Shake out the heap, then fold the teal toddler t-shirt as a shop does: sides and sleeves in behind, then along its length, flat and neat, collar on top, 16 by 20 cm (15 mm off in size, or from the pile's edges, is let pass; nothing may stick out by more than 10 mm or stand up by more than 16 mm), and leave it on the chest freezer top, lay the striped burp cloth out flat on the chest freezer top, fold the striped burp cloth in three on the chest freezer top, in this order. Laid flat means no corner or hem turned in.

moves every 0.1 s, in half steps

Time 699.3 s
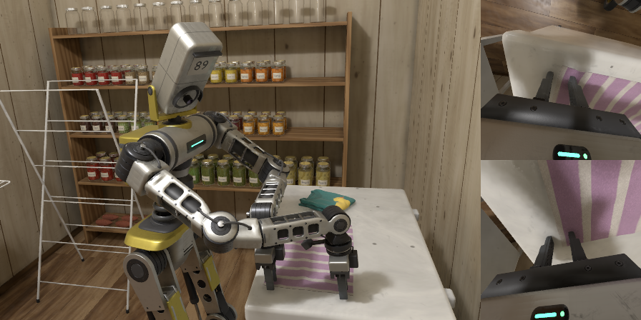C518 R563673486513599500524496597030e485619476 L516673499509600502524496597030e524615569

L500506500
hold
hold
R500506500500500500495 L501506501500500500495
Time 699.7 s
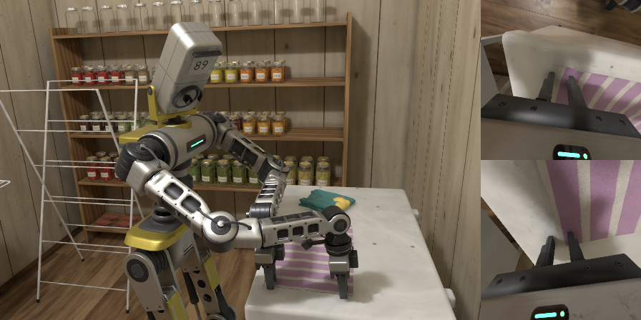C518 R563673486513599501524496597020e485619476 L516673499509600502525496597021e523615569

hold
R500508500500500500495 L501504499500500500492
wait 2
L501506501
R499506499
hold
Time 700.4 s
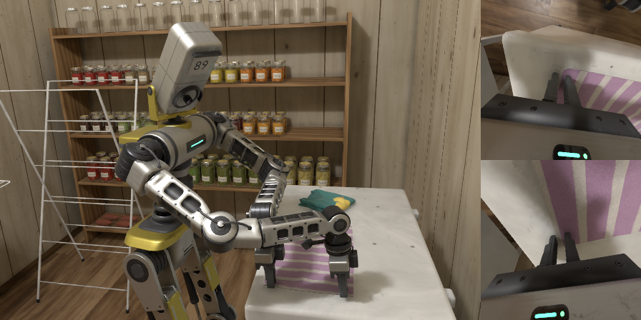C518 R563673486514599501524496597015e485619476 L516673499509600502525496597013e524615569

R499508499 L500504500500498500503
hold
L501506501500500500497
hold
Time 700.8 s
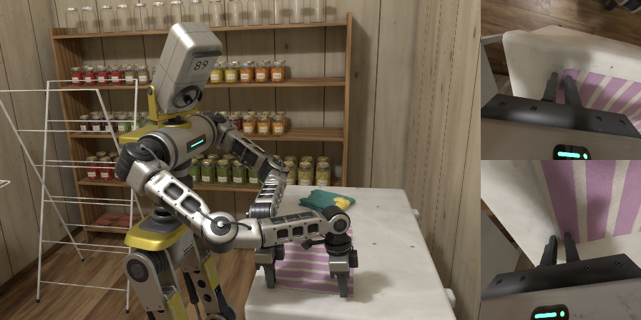C518 R563673486514599501524496597015e484619476 L516673499509600502524496597015e524615569

hold
L501504499
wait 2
L501506501500500500503
hold
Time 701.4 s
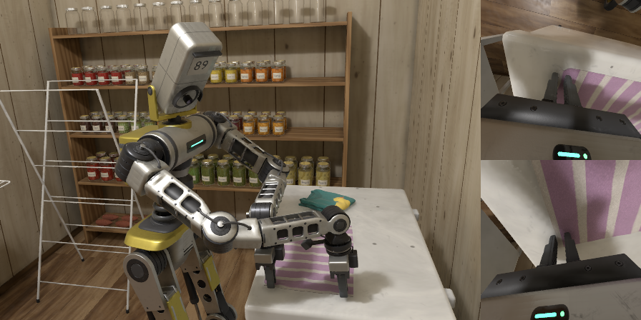C518 R563673486514599501524496597015e484619476 L516673499509600502524496597016e524615569

L501504501
L501504501500500500497
hold
hold
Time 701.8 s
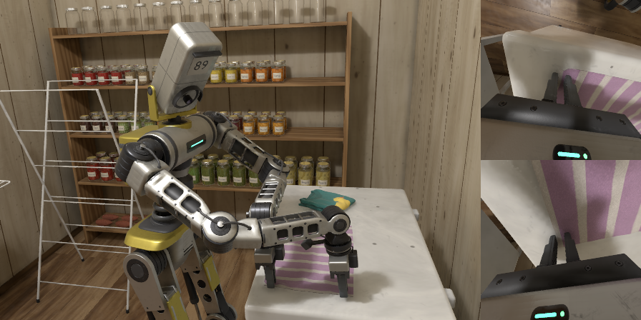C518 R563673486514599501524496597015e484619476 L516673499509600501525496597013e524615569

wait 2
L501506501
hold
L500506500500500500503
hold
L501504501
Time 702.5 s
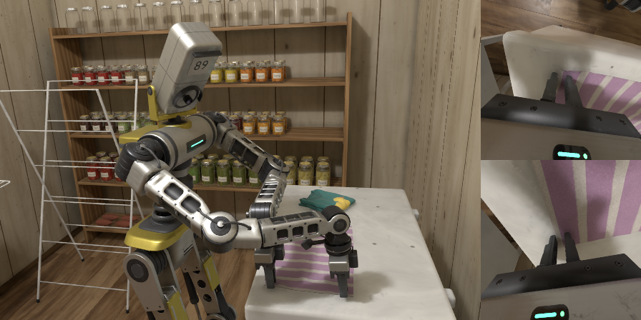C518 R563673486514599501524496597015e484619476 L516673499509600501525496597016e524615569

L501504501501500501497
hold
L501506499
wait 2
R500510500 L501504501
hold
R499508499 L501504499500498500503
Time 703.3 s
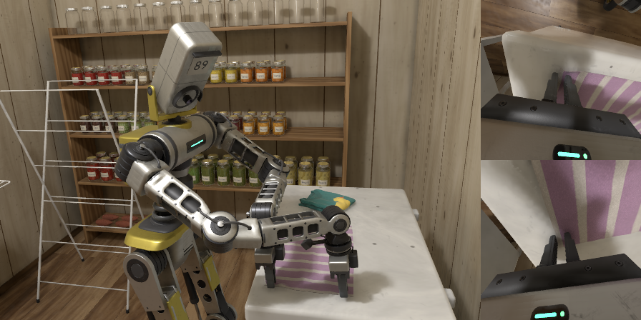C518 R563673486514599501524496597015e485619476 L516673499509600502525496597013e524615569

hold
hold
L501506501500500500497
hold
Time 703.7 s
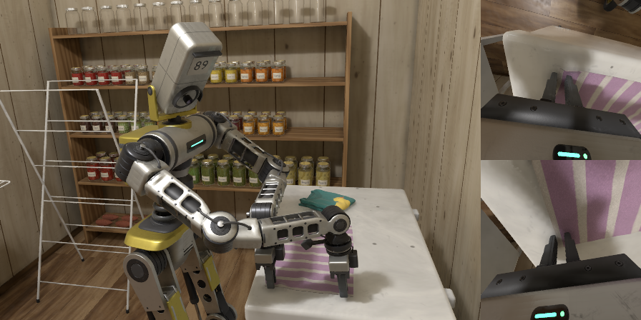C518 R563673486514599501524496597015e484619476 L516673499509600502524496597014e523615569

hold
hold
L501504501
hold
hold
L500506500
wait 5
R499510499499500501494 L501506501500500500496
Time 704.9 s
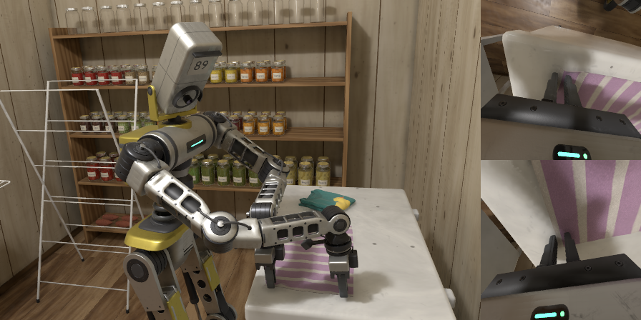C518 R563673486514599501524496597015e484619476 L516673499509600502524496597013e524615569

hold
R499508499
L501504499
R500508500501500501496 L501506499500500500497
hold
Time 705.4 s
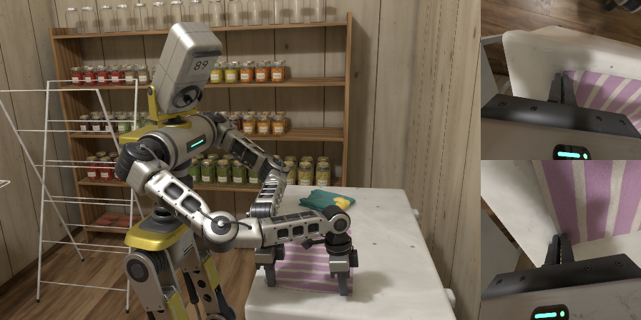C518 R563673486513599500524496597004e485619476 L516673499509600502524496597003e524615569

R500508500500502500503 L501504501500500500505
hold
R497508500500500500497 L500506500500500500497
L500506500500500500497
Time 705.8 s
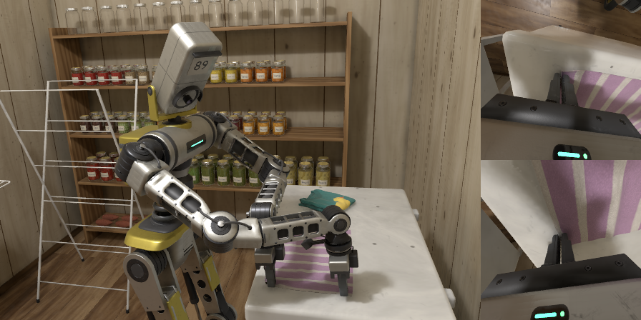C518 R563673486513599500525496597005e485619476 L516673499509600502524496597006e524615569

R500508500
hold
L501504501
L501504501500500500497
hold
L500506500
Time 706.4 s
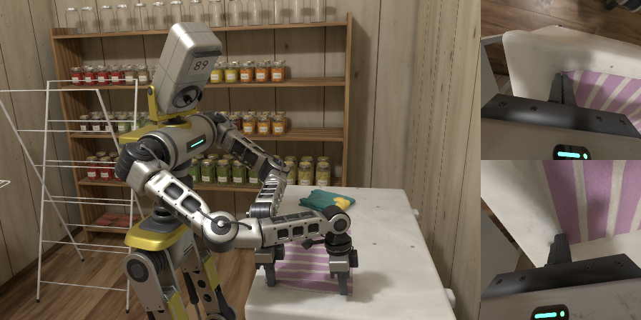C518 R563673486513599501524496597000e485619476 L516673499509600501524496597002e524615569

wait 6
R499506499 L501504501
hold
R500508500
L500506500
hold
hold
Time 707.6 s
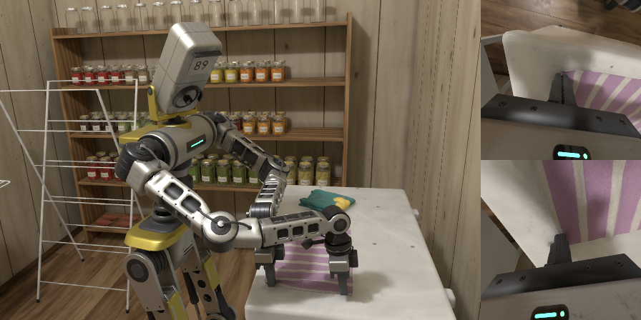C518 R563673486513599500524496597000e485619476 L516673499509600501525496597002e524615569

hold
L500504500
hold
hold
hold
L500506500
hold
hold
hold
L500504500
hold
hold
L501506501
hold
R499506499
L500504500
R500508500
L500506500
hold
hold
hold
hold
L500504500
hold
hold
L500506500
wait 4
L500504500
hold
hold
hold
R500496500498500504500
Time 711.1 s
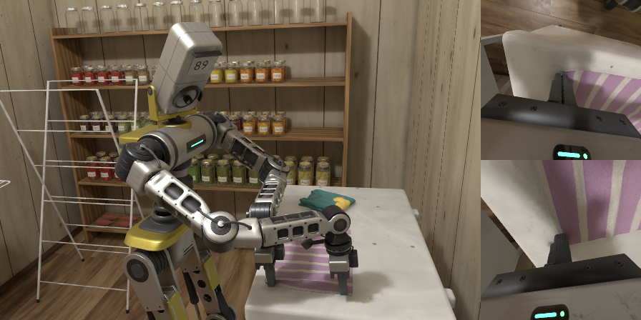C518 R563673486513599500524496597000e485619476 L516673499509600501525496597002e524615569

R499492501494500508517
hold
R500500503499500501530
R501500501
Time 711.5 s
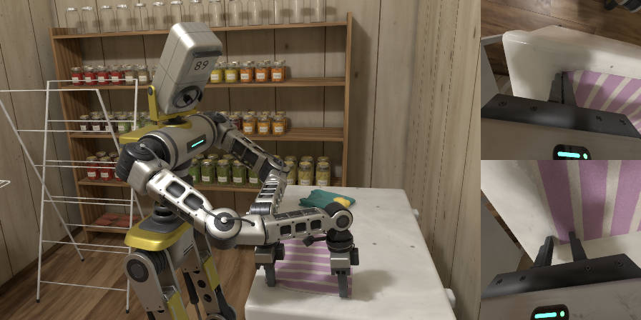C518 R563672487510600498524500597034e486617477 L516673499509600501525496597002e524615569

R501502504
R501506501
R500512500
hold
